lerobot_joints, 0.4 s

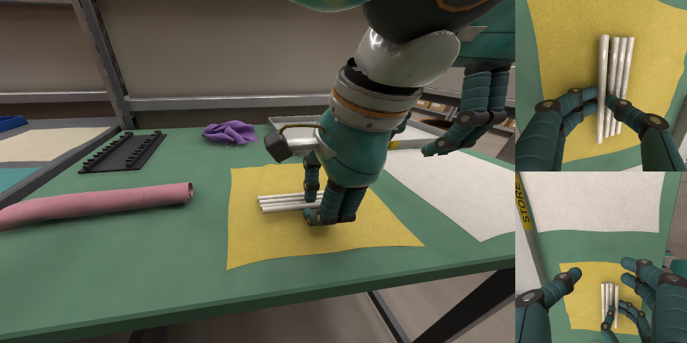R joints 103 82 -98 118 96 -69 -126, 418 -283 109, 9 0 -100, -100 -1 -9, 50, tips 0 -34 145, 12 33 147, -12 34 147. L joints 100 11 -89 92 -108 78 104, 388 -126 22, 30 0 -95, 95 -2 30, 9, tips 0 14 146, 12 -13 147, -12 -12 148. Torso joints 483. Base. Head -9 31. Camera 197 -13 202, 84 -13 -52, -15 -99 0
{"right_j1.pos": 102.8, "right_j2.pos": 82.2, "right_j3.pos": -98.4, "right_j4.pos": 117.8, "right_j5.pos": 96.1, "right_j6.pos": -68.7, "right_j7.pos": -126.2, "right_grip.pos": 40, "right_thumb_x.pos": 0.0, "right_thumb_y.pos": -33.9, "right_thumb_z.pos": 145.4, "right_index_x.pos": 11.5, "right_index_y.pos": 33.1, "right_index_z.pos": 146.8, "right_middle_x.pos": -11.5, "right_middle_y.pos": 33.6, "right_middle_z.pos": 147.0, "left_j1.pos": 100.1, "left_j2.pos": 11.2, "left_j3.pos": -89.3, "left_j4.pos": 91.9, "left_j5.pos": -107.9, "left_j6.pos": 77.7, "left_j7.pos": 104.1, "left_grip.pos": 7, "left_thumb_x.pos": 0.0, "left_thumb_y.pos": 13.9, "left_thumb_z.pos": 145.9, "left_index_x.pos": 11.5, "left_index_y.pos": -12.6, "left_index_z.pos": 146.6, "left_middle_x.pos": -11.5, "left_middle_y.pos": -12.4, "left_middle_z.pos": 147.6, "t1.pos": 483.4, "forward.pos": 0.0, "left.pos": 0.0, "turn_left.pos": 0.0, "pan.pos": -8.5, "tilt.pos": 31.4}

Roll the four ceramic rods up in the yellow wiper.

{"right_j1.pos": 102.8, "right_j2.pos": 82.2, "right_j3.pos": -98.4, "right_j4.pos": 117.8, "right_j5.pos": 96.1, "right_j6.pos": -68.7, "right_j7.pos": -126.2, "right_grip.pos": 40, "right_thumb_x.pos": 0.0, "right_thumb_y.pos": -34.2, "right_thumb_z.pos": 145.4, "right_index_x.pos": 11.5, "right_index_y.pos": 32.8, "right_index_z.pos": 146.8, "right_middle_x.pos": -11.5, "right_middle_y.pos": 33.9, "right_middle_z.pos": 146.4, "left_j1.pos": 100.1, "left_j2.pos": 11.2, "left_j3.pos": -89.3, "left_j4.pos": 91.9, "left_j5.pos": -107.9, "left_j6.pos": 77.7, "left_j7.pos": 104.1, "left_grip.pos": 19, "left_thumb_x.pos": 0.0, "left_thumb_y.pos": 20.9, "left_thumb_z.pos": 145.9, "left_index_x.pos": 11.5, "left_index_y.pos": -20.6, "left_index_z.pos": 146.6, "left_middle_x.pos": -11.5, "left_middle_y.pos": -20.3, "left_middle_z.pos": 146.5, "t1.pos": 483.4, "forward.pos": 0.0, "left.pos": 0.1, "turn_left.pos": 0.0, "pan.pos": -8.5, "tilt.pos": 31.4}
